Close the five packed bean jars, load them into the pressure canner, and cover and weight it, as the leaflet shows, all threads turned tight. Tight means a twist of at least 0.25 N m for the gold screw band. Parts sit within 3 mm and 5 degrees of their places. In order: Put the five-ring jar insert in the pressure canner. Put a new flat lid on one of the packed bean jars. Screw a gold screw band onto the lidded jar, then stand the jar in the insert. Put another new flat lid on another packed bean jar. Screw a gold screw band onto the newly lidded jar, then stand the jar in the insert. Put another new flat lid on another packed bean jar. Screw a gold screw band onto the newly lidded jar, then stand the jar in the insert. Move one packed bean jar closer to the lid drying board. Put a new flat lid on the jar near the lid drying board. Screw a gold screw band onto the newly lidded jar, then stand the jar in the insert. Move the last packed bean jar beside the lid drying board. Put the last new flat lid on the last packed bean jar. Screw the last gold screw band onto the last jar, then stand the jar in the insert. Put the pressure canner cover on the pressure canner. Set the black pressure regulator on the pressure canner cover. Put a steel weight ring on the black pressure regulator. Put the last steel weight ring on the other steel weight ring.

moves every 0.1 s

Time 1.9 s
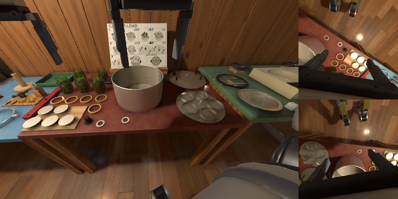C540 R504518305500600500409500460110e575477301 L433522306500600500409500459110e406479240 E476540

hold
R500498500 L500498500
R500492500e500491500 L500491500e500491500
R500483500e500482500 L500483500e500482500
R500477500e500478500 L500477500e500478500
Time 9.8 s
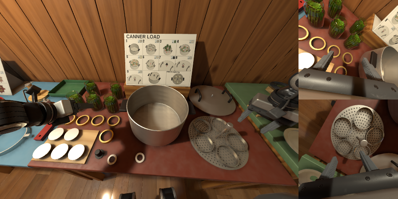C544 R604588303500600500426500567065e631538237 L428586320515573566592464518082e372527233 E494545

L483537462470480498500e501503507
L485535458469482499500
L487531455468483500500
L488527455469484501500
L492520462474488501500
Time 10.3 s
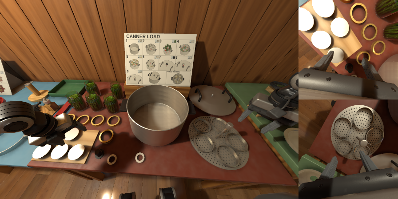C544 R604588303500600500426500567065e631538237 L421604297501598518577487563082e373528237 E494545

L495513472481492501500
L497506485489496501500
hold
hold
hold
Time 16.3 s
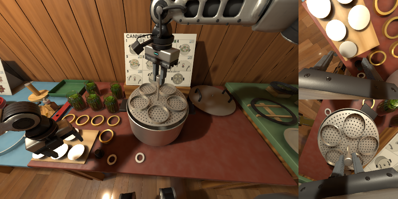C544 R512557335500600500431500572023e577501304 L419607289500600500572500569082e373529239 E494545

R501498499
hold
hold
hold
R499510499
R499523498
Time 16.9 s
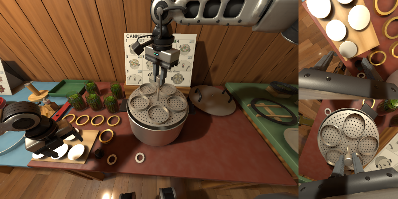C544 R512559335500600501431500572023e577502305 L419607289500600500572500569082e373529239 E494545

R500534499
R500537500
R500540500
R500539500e497517506
R501539499e497516505
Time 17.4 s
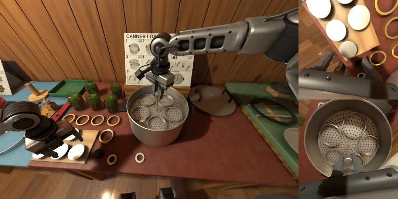C544 R512578335500600501431500572023e577511308 L419607289500600500572500569082e373529239 E494545

R501538500e496517505
R500533500e497516504
R500526500e497513503
R500518500e497509502
R500512500e496506502
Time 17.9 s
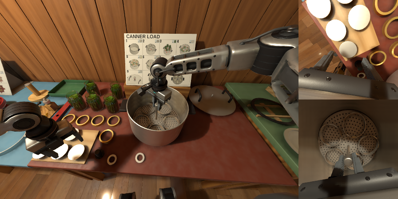C544 R512598335500600500431500572023e576520310 L419607289500600500572500569082e373529239 E494545

R500505500
R500500499
hold
hold
R500498500500501500500
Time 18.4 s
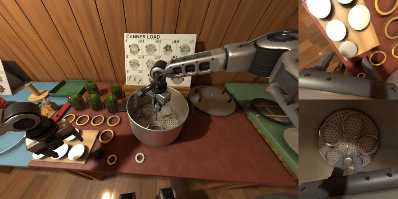C544 R512600335500600500431500572023e575521310 L419608289500600500572500569082e373529239 E494545

R499498501
hold
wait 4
R500498499
R499498499
hold
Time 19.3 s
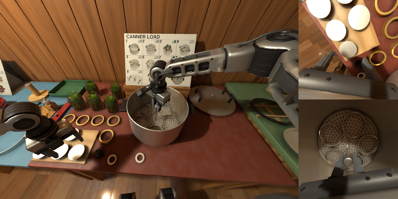C544 R512600335500600500431500573023e575521310 L419608289500600500572500569082e373529239 E494545

hold
hold
R500500500500500500517 L501500492
R500498500 L502500483
R500491499 L502500475
R501482499 L503500471
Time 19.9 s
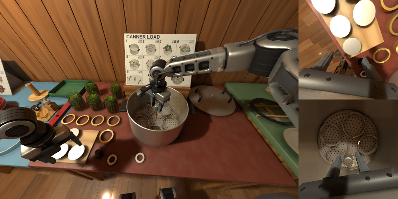C544 R512598335500600500431500573040e575520310 L420608283500600500572500569082e372530234 E494545

R501473500 L503500474
R500467500 L502500480
R499470500 L501500489
R500477500
R501488500
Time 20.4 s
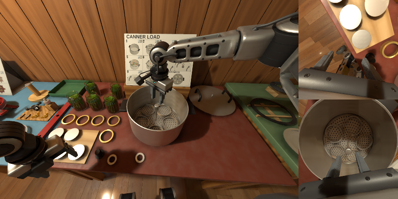C544 R512583335500600500431500573040e577513308 L421608274500600500572500569082e372531226 E494545

hold
R500500500
hold
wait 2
B499500497
B498500486
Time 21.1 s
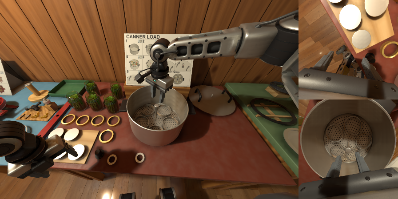C544 R512582335500600500431500573040e577513308 L421608274500600500572500569082e372531226 E494545

L500500500 B498500471
R501500500 L501500501 B497500456
R501500500500501500500 B496500445
R501500499 B495500436
B495500431
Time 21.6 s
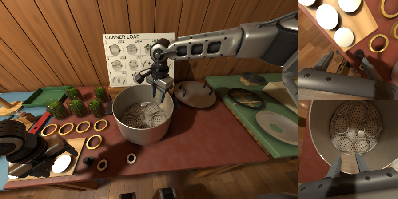C544 R512582335500600500432500573040e577513308 L421608275500600500572500569082e372531226 E494545

R501500500 B495501428
B495501430
L500500500 B495500435
B496500443
B497500454
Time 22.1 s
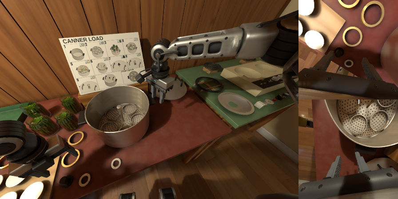C544 R512582335500600500432500573040e577513308 L421608275500600500572500569082e372531226 E494545

B498500467
R498500500 B499500483
L499500499
hold
hold
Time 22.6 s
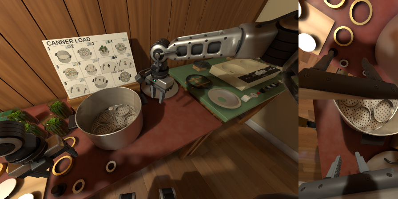C544 R512582335500600500432500573040e577513308 L421608274500600500572500569082e372531226 E494545

hold
E502500
E517500
E545500
E580500
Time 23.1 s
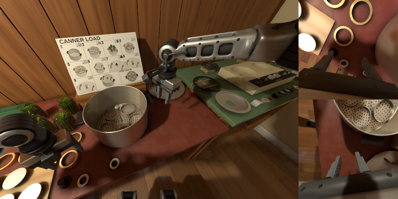C544 R523582334500600500440500580040e585513300 L426608283500600500579500562082e372531240 E500545

E611500
E630500
E635500
E626500
E602500
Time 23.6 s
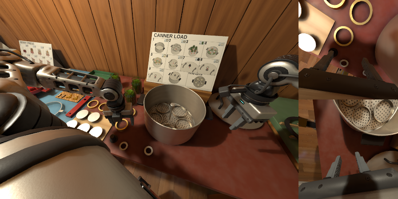C544 R583582298500600500503500600040e610513233 L475608319500600500600500499082e407531318 E539545

E567500
hold
hold
hold
hold
hold
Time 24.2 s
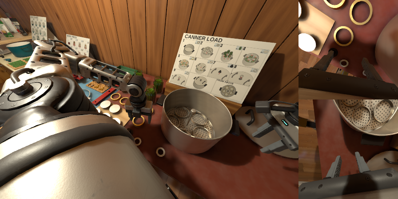C544 R593582283500600500520500598040e609513215 L491608322500600500598500482082e423531333 E549545

hold
L487500502500487500500
L475500504500474500500
L469500505500463500500
L470500507500457500500
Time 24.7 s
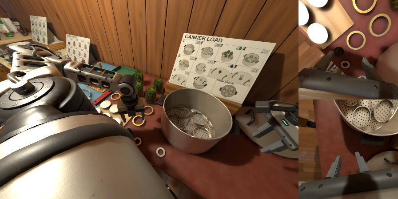C544 R593582283500600500520500598040e609513215 L481608324500600500597500524082e413532325 E549545

L471500507500454500500e472507464
L472500505500454500500
L473501502500454500500
L472501501500454501500e482506465
L471500502500454501500e483508462
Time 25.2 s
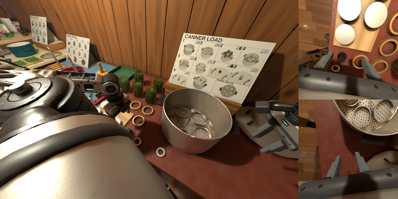C544 R593582283500600500520500598040e609513215 L465608326500600500544500590082e400535305 E549545

L470500503500455500500e485507460
L470500504500460500500e488503463
L472500504500469500500e492502468
L483500502500483501500e495500482
L494500501500494501500e499502495
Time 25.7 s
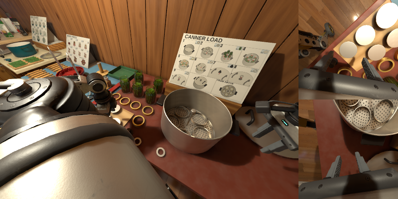C544 R593582283500600500520500598040e609513215 L453608327500600500490500599082e395537288 E549545

hold
hold
L501513500
L501524500
L500526500
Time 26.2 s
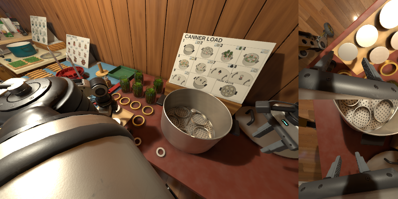C544 R593582283500600500520500598040e609513215 L453613328500600500489500599082e395538290 E549545

L500522500e501505505
L500518499
L500513500
L500507500
hold
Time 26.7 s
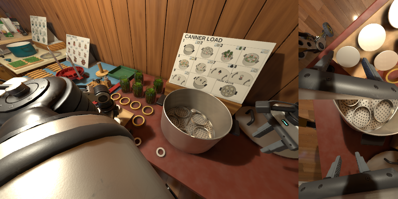C544 R593582283500600500520500598040e609513215 L453622327500600500490500599082e396539293 E549545

hold
hold
L500500500500500500479
hold
hold
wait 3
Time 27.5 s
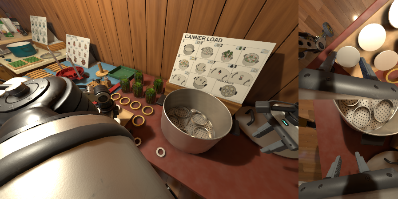C544 R593582283500600500520500598040e609513215 L453622327500600500490500599066e396539293 E549545

L502495502
L507485507
L515477515500497500500
L525472524500493500500e510505528
L532471531500489500500e516505539
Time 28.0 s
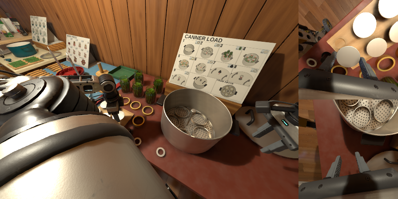C544 R593582283500600500520500598040e609513215 L461611335500600500482500598066e398540300 E549545

L535472535500486500500e521498546
L537474536500484500500e527491549
L538475536500483500500e529487546
L538476537500482500500
L538476537501481500500
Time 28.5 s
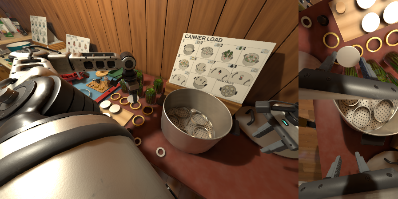C544 R593582283500600500520500598040e609513215 L481597355499600500453500588066e414534325 E549545

L539477537501482499500
L539478537501483499500
L538479537500484500500
L537479537500486500500e543479522
L532482532501489500500e538481516
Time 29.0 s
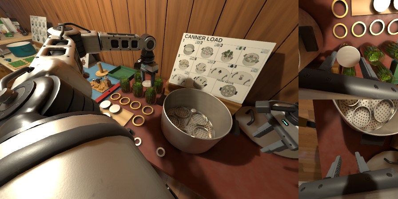C544 R593582283501600500520500598040e609513215 L500586373500600499430500572066e436523341 E549545

L525485525501492500500e532485511
L516491515
L507496507500499499500
hold
hold
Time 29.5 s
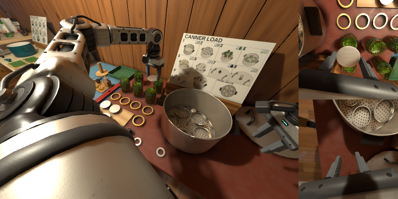C544 R593582283500600500520500598040e609513215 L508582381500600500425500566066e446519344 E549545

hold
hold
L496512496
L493524492
L493530493
L496528496
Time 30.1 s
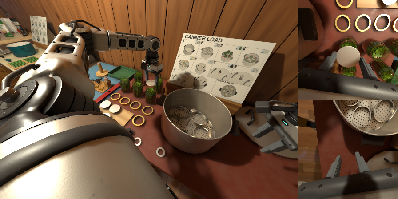C544 R593582283500600500520500598040e609513215 L506589379500600500425500566066e444522344 E549545

L498521498
L500513499501500500500
L500508499
L500506500
L500504500
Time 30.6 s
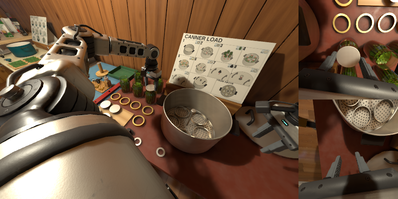C544 R593582283500600500520500598040e609513215 L505598378500600501425500566066e444524344 E549545

hold
hold
L500501500500500500521
hold
hold
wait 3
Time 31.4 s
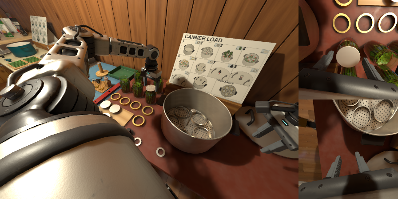C544 R593582283500600500520500598040e609513215 L505598378500600500425500566087e444524344 E549545

hold
hold
L499493497
L497481492
L491475479500496500500
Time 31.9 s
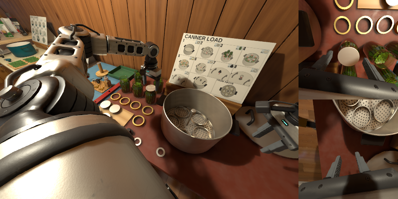C544 R593582283500600500520500598040e609513215 L504593375500600501425500566087e442524343 E549545

L483478462500491501500
L477486449500487501500
L475494443499484500500
L475506443499482500500
L476519446499481500500
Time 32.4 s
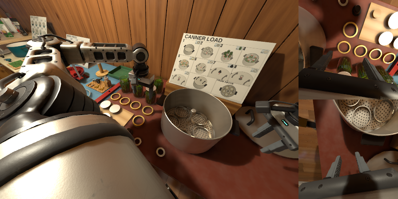C544 R593582283500600500520500598040e609513215 L492590347500600501410500543087e423529333 E549545

L480533454499481500500
L486547466499483500500
L491549479499486500500
L495541490500491500500
L498527497500495500500
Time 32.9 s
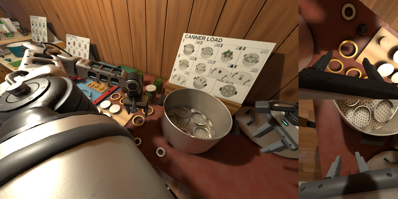C544 R593582283500600500520500598040e609513215 L486612334500600500402500519087e418532329 E549545

L500512499
hold
hold
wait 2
L500512500
L500524500
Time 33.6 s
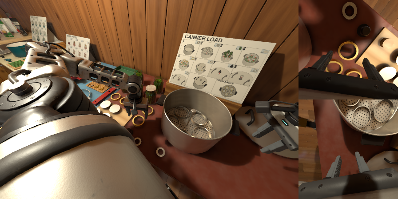C544 R593582283500600500520500598040e609513215 L486616334500600500402500518087e420532331 E549545

L500526500
L500522500
L500518499
L500513500
L500507500
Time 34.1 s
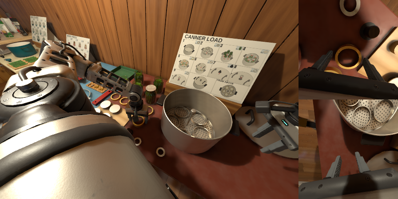C544 R593582283500600500520500598040e609513215 L486626334499600500402499518087e426532336 E549545

hold
hold
L500505500499500498460
L500505500499500498460
L500505500499500497460
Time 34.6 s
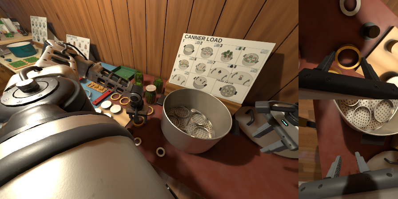C544 R593582283500600500520500598040e609513215 L486626334498600501402498518072e427532336 E549545

L500505500499500497490
L500506500499500498490
L500506500499500498490
L500498500498499498500
L500484501498497497500
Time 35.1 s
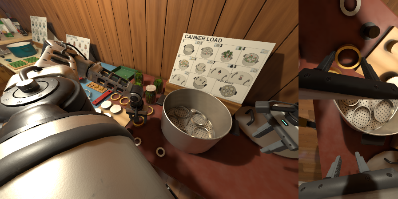C544 R593582283500600500520500598040e609513215 L486626334499600500401499517072e426532335 E549545

L502466505500487498500
L504451509500472500500
L507448515500460500500
L510453522500454500500
L512463528499452500500
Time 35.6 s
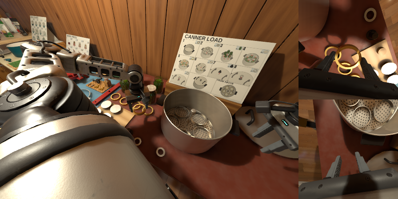C544 R593582283500600500520500598040e609513215 L489603341501600500407501463072e419531330 E549545

L515472534499452500500
L517481539500452500500
L518488543501452500500
L520493547501454500500
L521496550501457500500
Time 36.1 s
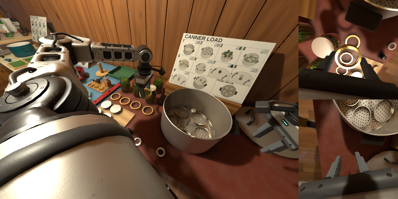C544 R593582283500600500520500598040e609513215 L498593362501600500471501404072e430528338 E549545

L520500545501466500500
L515505535501481500500
L509507521501493499500
L503504509
L500501502501500500500
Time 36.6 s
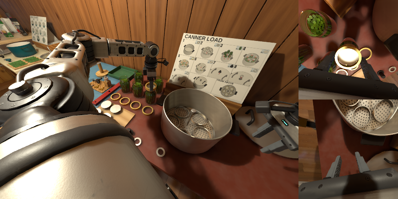C544 R593582283500600500520500598040e609513215 L505595378501600501504501400072e442528343 E549545

hold
hold
hold
L501502499499500501500
L501503498
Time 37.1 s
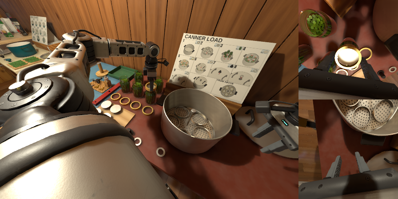C544 R593582283500600500520500598040e609513215 L505595378500600501505501400072e442528344 E549545

L501504499
L500503500
L500503500
L500503500
L500503500
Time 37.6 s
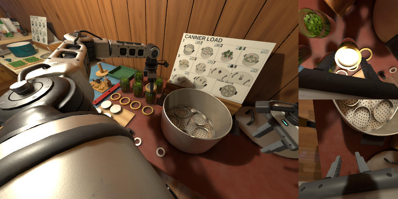C544 R593582283500600500520500598040e609513215 L505597377500600501505501400072e443528344 E549545

L500503500
L500503500
L500503501
hold
hold
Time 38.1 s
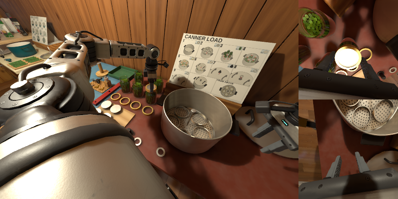C544 R593582283500600500520500598040e609513215 L505598378500600500505500400072e443528344 E549545

R486497506502505507540 L499502500501511500500
R472494512504510516540 L499501500501523500500
R464492515507515522540 L499501500501536501500
R463492516510518526532 L500501500501546501500
R464491517512519527500e505513492 L500501500501550500500e500497500
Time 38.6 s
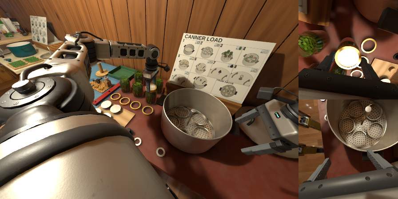C544 R577579290468593516543500590105e611518213 L505598377499600500448500415072e443529344 E549545

R467490517514520527500e509521477 L500501500501551500500
R469489517517520526500 L500501500500551499500
R471490516519520524500 L500501500500551499500
R472489517520519522500 L499501501500551499500
R474488517521518520500 L500501501500549499500
